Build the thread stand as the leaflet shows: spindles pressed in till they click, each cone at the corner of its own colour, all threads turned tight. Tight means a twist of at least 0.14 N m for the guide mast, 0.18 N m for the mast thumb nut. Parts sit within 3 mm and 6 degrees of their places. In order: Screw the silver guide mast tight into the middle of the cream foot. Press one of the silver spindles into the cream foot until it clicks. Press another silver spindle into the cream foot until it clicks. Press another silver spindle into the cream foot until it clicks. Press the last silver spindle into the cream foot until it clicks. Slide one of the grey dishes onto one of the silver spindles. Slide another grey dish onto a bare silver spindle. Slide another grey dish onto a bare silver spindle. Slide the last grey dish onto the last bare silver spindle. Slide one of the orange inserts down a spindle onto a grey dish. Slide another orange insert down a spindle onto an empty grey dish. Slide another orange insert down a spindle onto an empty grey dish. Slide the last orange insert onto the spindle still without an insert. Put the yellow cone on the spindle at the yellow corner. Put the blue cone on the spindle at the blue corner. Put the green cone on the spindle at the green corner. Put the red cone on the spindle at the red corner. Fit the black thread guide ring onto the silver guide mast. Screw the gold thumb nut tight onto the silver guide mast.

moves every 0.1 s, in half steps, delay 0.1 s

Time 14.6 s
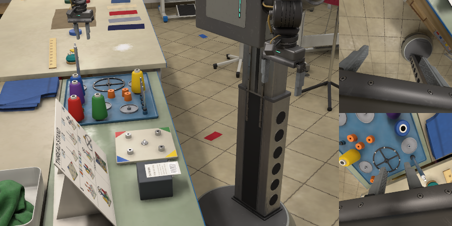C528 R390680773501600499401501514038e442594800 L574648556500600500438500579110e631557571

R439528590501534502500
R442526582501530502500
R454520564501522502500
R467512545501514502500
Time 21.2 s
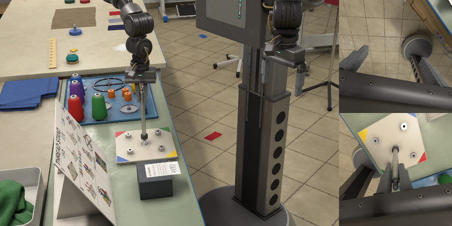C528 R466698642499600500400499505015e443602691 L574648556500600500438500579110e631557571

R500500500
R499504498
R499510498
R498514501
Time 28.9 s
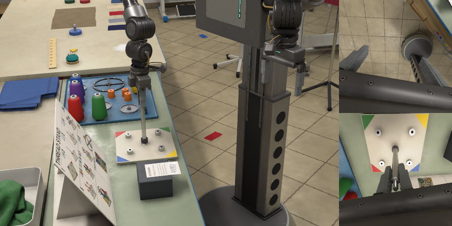C528 R466703642499600500535500406016e450590684 L574648556500600500438500579110e631557571

R500500500499560498500
R502500499500596500500
R500500500499612498500
R500500500499614498500
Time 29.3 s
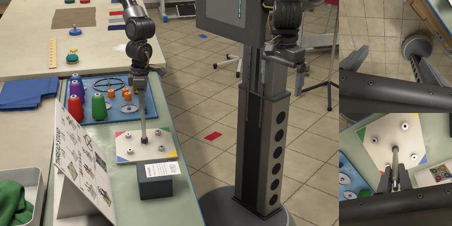C528 R466703642499600500489500401015e449592685 L574648556500600500438500579110e631557571

R502500499500616500500
R500500500498614501500
R500500500498616501500e491522508
R500500500498616501500
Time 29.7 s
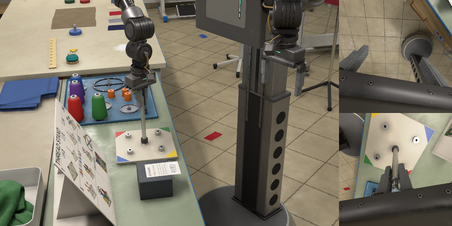C528 R466703642499600501419500441015e446598688 L574648556500600500438500579110e631557571

R502500499498614501500
R500500500498616501500
R500500500498614501500
R502500499498614501500
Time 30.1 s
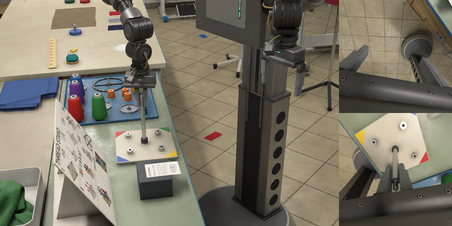C528 R466703642500600501402500519015e444603690 L574648556500600500438500579110e631557571

R502500499498614501500
R502500499498616501500e495510504
R502500499500616500500e499496498
R502500499500614500500
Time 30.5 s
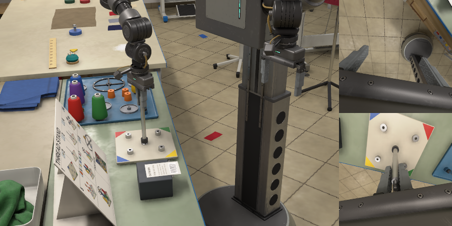C528 R466703642500600500447500585015e442608691 L574648556500600500438500579110e631557571

R502500499500616500500e498502501
R502500499500616500500e500500500
R502500499500616500500e501492497
R502500499500616500500
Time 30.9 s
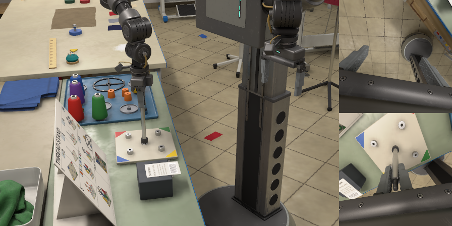C528 R466703642500600500526500596015e442608692 L574648556500600500438500579110e631557571

R502500499500614500500e498502501
R502500499500614500500e499498498
R502500499500616500500
R502500499500616500500e500502500
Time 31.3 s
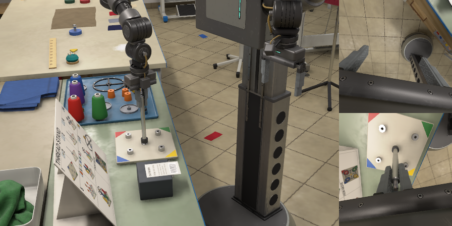C528 R466703642500600500588500547015e442608692 L574648556500600500438500579110e631557571

R502500499500616500500e500500500 Le500500500
R502500499500614500500
R502500499499614498500
R502500499499598498500
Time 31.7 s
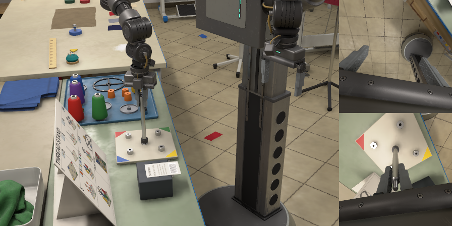C528 R466703642500600500595500468015e442610692 L574648556500600500438500579110e631557571

R502500499499558498500
Re499498498
hold
hold
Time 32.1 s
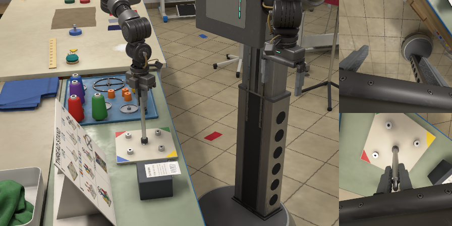C528 R466703642500600500577500437015e442612693 L574648556500600500438500579110e631557571

hold
R500500500500500500500
hold
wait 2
R500500500500500500511
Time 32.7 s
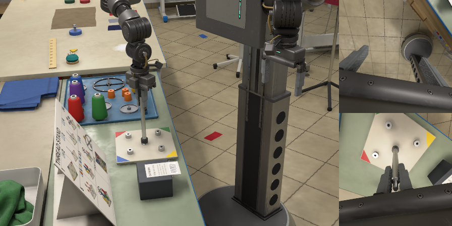C528 R466703642500600500577500437015e442612693 L575648556500600500438500579110e631557571

hold
hold
hold
R500500500500490500500
R500500500500450500500
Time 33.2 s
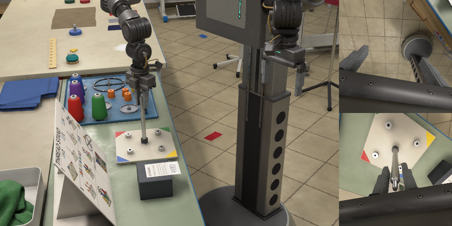C528 R466703642500600500577500437026e442612693 L574648556500600500438500579110e631557571

R500498500500410500500
R500498500500388500500e506474493
R500500500500384500500
R501500502500384500500
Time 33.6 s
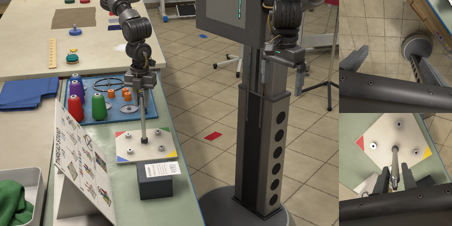C528 R466703642500600500599500484026e442609692 L574648556500600500438500579110e631557571

R501500502500384500500e506474493
R500498500500386500500
R500498500500384500500
R501500502500384500500e512468488
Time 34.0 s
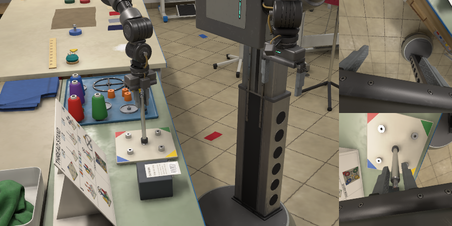C528 R466703642500600500579500561026e443604690 L574648556500600500438500579110e631557571

R500500500500386500500
R500498500500384500500
R500500500500384500500
R498500501500386500500
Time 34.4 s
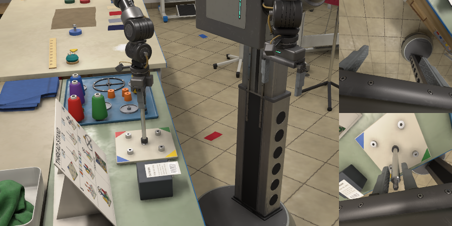C528 R466703642500600500518500598026e446598688 L574648556500600500438500579110e631557571

R498500501500386500500e516474486
R500498500500386500500e507486495
R501500502500386500500
R501500502500384500500e500502500
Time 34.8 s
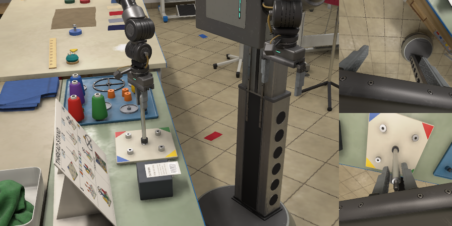C528 R466703642500600501433499574026e448594686 L574648556500600500438500579110e631557571

R500500500500384500500e500500500
R500500500500384500500e495504504
R498500501500386500500
R498500501500386500500e500500500
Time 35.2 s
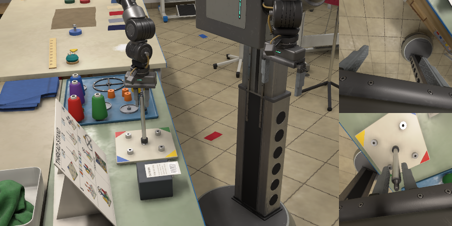C528 R466703642499600500400499501026e448594686 L574648556500600500438500579110e631557571

R500498500500384500500e500500500
R500500500500386500500e497500503
R500500500500386500500e495506504
R500500500500386500500
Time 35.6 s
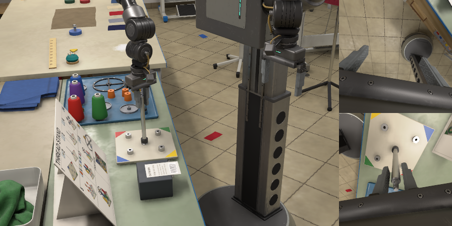C528 R466703642499600500431499428026e448593686 L575648556500600500438500579110e631557571

R500500500500384500500
R500500500500384500500
R500498500500394500500
R501498502500436500500
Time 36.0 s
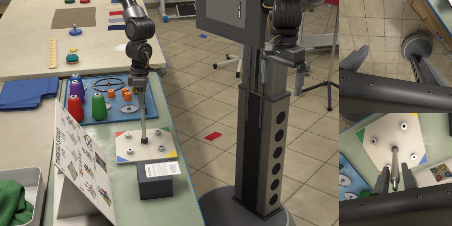C528 R466703642499600499506499400026e450591685 L574648556500600500438500579110e631557571

hold
hold
R500500500500500500474
R500500500
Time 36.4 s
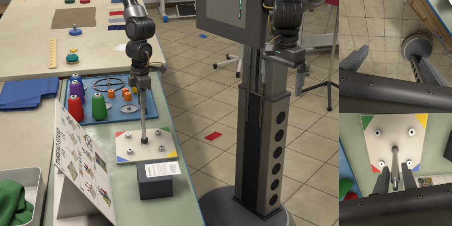C528 R466703642500600499534499406026e451589684 L575648556500600500438500579110e631557571

hold
hold
hold
hold
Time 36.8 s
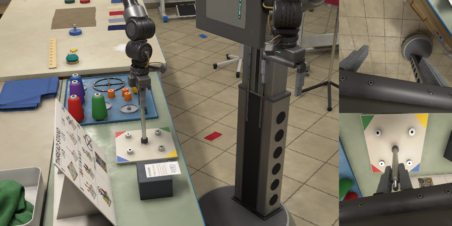C528 R466703642499600499534500406015e451589684 L574648556500600500438500579110e631557571

R500500500500510500500
R500500500500550500500
R500500500499590498500
R500500500499610498500
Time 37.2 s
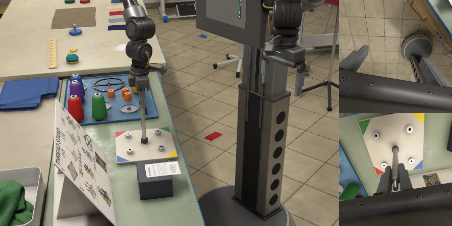C528 R466703642499600500512500401015e450590685 L574648556500600500438500579110e631557571

R500500500499616498500
R500500500500616500500
R500500500498616501500
R500500500498616501500
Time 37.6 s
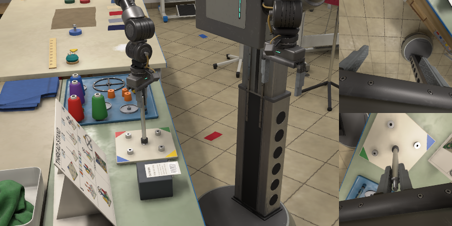C528 R466703642499600501436500423015e447596687 L574648556500600500438500579110e631557571

R500500500498616501500
R500500500498614501500e491520508
R500500500498614501500
R500500500498616501500
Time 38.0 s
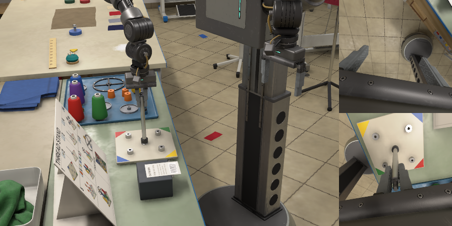C528 R466703642500600501400500495015e444602689 L574648556500600500438500579110e631557571

R500500500498614501500
R502500499498616501500
R502500499498614501500
R502500499500614500500e498506501
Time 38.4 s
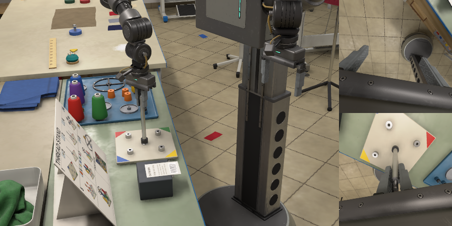C528 R466703642500600501428500570015e443607691 L574648556500600500438500579110e631557571

R502500499500616500500e499498498
R503500501500616500500e500492500
R502500499500616500500e500500500 Le500498500
R502500499500614500500e500502500 Le500502500
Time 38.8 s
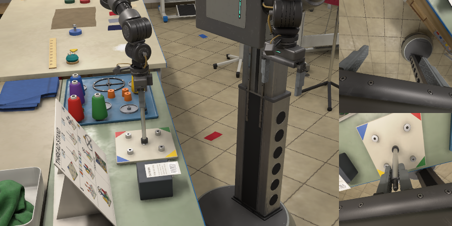C528 R466703642500600500503500600015e442608692 L574648556500600500438500579110e631557571

R502500499500614500500e499500498
R502500499500614500500
R502500499500614500500e500498500
R502500499500616500500
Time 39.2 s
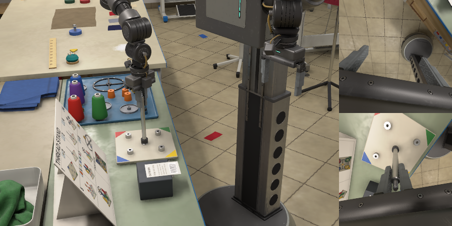C528 R466703642500600500575500566015e442609692 L574648556500600500438500579110e631557571

R502500499500614500500e500502500
R502500499500616500500e501498497
R502500499500616500500
R502500499499616498500
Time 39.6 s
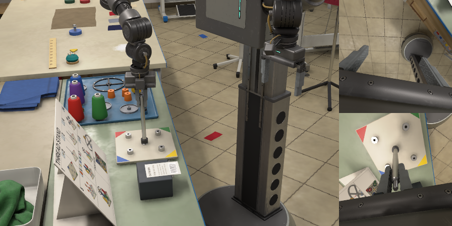C528 R466703642500600500600500491015e442609692 L574648556500600500438500579110e631557571

R502500499499606498500e495524504
R502500499499564498500
R502500499499526498500
hold
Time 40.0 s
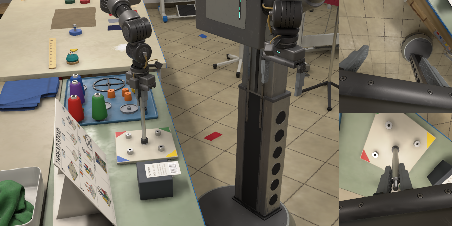C528 R466703642500600500577500437015e442612693 L574648556500600500438500579110e631557571

hold
R502500499500500500511
hold
hold
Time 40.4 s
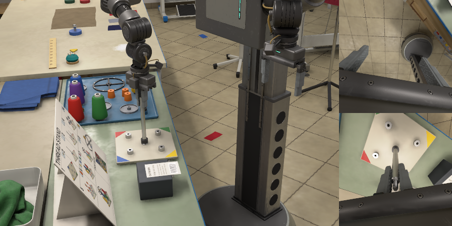C528 R466703642500600500577500436022e442612693 L574648556500600500438500579110e631557571

R500500500
R498500501499488498500
R498500501499450498500
R498500501500410500500e505478496
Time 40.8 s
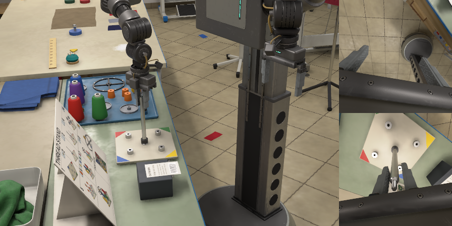C528 R467703642500600500579500438026e442612693 L575648556500600500438500579110e631557571

R501500502501390502500
R503498501500386500500
R500498500500386500500e504474494
R498500501500386500500
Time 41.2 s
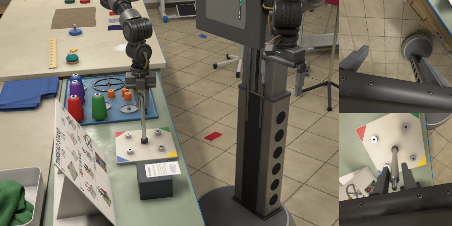C528 R466703642500600500599500514026e442608691 L575648556500600500438500579110e631557571

R498500501500386500500
R501500502500386500500e510472489
R500500500500386500500
R500500500500386500500
